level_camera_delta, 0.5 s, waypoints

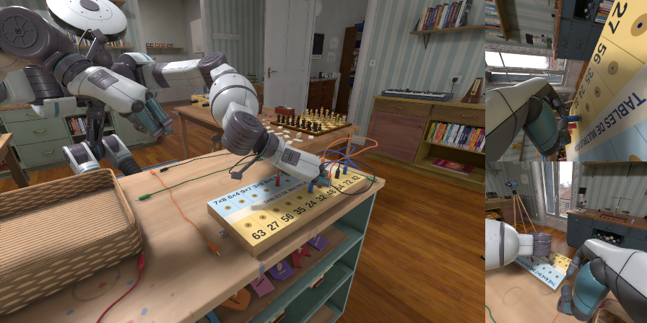R -192 143 472, 28 88 39, 82 0 -58, 11, tips 24 36 133, 26 81 135, 9 54 93. L 196 305 537, 56 64 53, -73 8 68, 0, tips 21 -47 133, 28 -67 135, 9 -54 81. Camera 372, -1 41 91, 100 2 0

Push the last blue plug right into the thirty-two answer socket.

R501501499499500501501t500500500i500500500m500500500 L500516501501500501500t505487493i503513492m500499498
